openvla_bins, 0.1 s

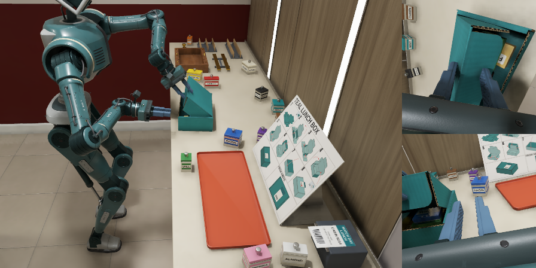R -142 -92 1426, 99 10 6, 0 52 -85, 20. L -66 -189 1522, 59 67 46, -81 49 33, 36. Base. Camera 1678, 2 -83 -56

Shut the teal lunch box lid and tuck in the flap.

129 129 116 106 115 125 59 123 136 133 127 138 113 81 128 128 128
